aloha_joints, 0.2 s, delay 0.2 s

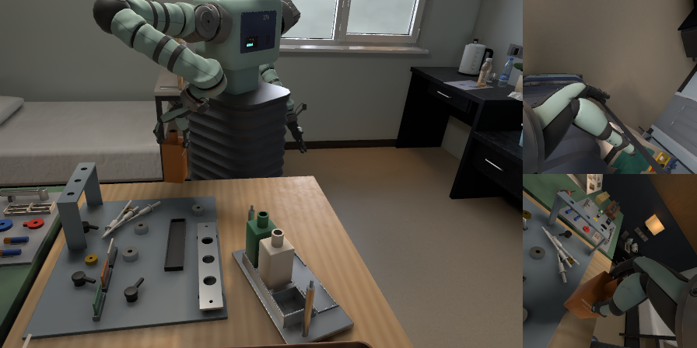R joints 16 101 -39 118 -141 125 -52, 225 -510 1057, 0 0 -100, -80 -60 0, 47, tips 13 10 105, 18 69 105, 3 69 105. L joints -48 27 -19 104 97 -8 72, 146 240 811, 82 -57 -10, -7 -27 96, 81, tips 13 10 103, 18 -89 104, 3 -90 105. Torso joints 394. Base. Camera 985 -1064 1469, -56 68 -47, 76 65 4
[-0.835, 0.479, -0.338, 1.811, 1.689, -0.143, 1.260, 1.00, 0.013, 0.010, 0.103, 0.018, -0.089, 0.104, 0.003, -0.090, 0.105, 0.275, 1.758, -0.676, 2.067, -2.454, 2.181, -0.901, 0.58, 0.013, 0.010, 0.105, 0.018, 0.069, 0.105, 0.003, 0.069, 0.105, 0.394, 0.000, 0.000, 0.000]

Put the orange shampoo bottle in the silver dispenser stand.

[-0.835, 0.482, -0.343, 1.812, 1.680, -0.136, 1.266, 1.00, 0.013, 0.010, 0.103, 0.018, -0.089, 0.104, 0.003, -0.090, 0.105, 0.273, 1.759, -0.675, 2.064, -2.451, 2.176, -0.902, 0.40, 0.014, 0.030, 0.101, 0.017, 0.055, 0.104, 0.003, 0.062, 0.104, 0.394, -0.007, -0.022, 0.090]
